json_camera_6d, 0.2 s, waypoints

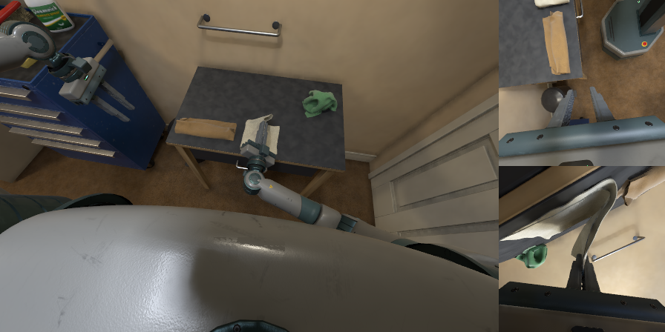R 58 -166 750, 17 -87 47, -80 -40 -44, 3. L -431 -188 645, 26 37 89, -15 93 -34, 39. Base. Camera 1472, 0 -41 -91
{"right": {"position": [0.058, -0.166, 0.750], "rotation": [-0.572, 0.301, 0.763, -0.802, -0.399, -0.444], "gripper": 0.003}, "left": {"position": [-0.431, -0.188, 0.645], "rotation": [0.954, 0.050, -0.294, -0.152, 0.929, -0.336], "gripper": 0.039}, "base": [0.000, 0.000, 0.000]}

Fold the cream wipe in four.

{"right": {"position": [0.075, -0.158, 0.760], "rotation": [-0.647, 0.266, 0.715, -0.743, -0.432, -0.511], "gripper": 0.000}, "left": {"position": [-0.431, -0.188, 0.645], "rotation": [0.955, 0.050, -0.294, -0.152, 0.929, -0.336], "gripper": 0.039}, "base": [0.000, 0.000, 0.000]}
